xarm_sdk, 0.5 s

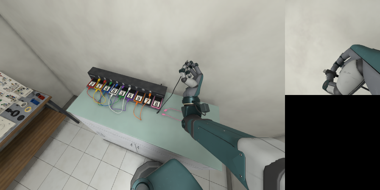R 290 449 513, -17 83 53, 98 20 0, 1, tips 20 35 107, 18 57 107, 6 45 63. Base. Head 60 55. Camera -24 236 784, 29 50 -82, 87 -50 0
arm.set_servo_cartesian([289.5, 449.3, 513.4, 0.2, -58.0, -78.7])
arm.set_gripper_position(13)
arm.move_thumb(20.1, 34.8, 106.8)
arm.move_index(18.5, 57.4, 107.4)
arm.move_middle(6.5, 45.2, 63.1)
base.move(0.0, 0.0, 0.0)
head.move(59.9, 55.0)

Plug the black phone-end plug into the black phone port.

arm.set_servo_cartesian([290.2, 449.1, 513.6, 0.1, -58.0, -78.6])
arm.set_gripper_position(0)
arm.move_thumb(20.2, 53.9, 94.0)
arm.move_index(22.4, 40.3, 95.1)
arm.move_middle(6.5, 44.8, 63.4)
base.move(-5.8, 0.1, -2.7)
